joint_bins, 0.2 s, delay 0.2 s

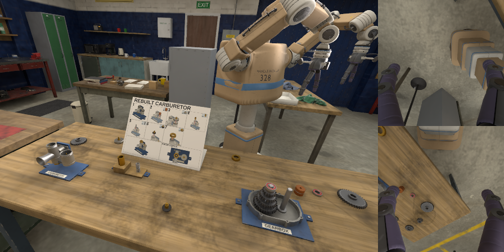R joints 135 -12 -98 89 -71 44 106, 283 21 365, 0 0 -100, 0 100 0, 126, tips 0 -74 146, 0 74 147. L joints -18 139 33 109 -76 44 -133, 326 391 392, 0 0 -100, 0 -100 0, 126, tips 0 75 146, 0 -74 147. Torso joints 609. Base. Camera 606 -917 544, -72 54 -44, 58 81 5

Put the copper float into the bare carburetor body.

121 139 116 140 137 118 135 214 128 129 128 128 127 128 128 128 128 128 128 128 128 255 128 128 128 128 128 128 128 128 128 128
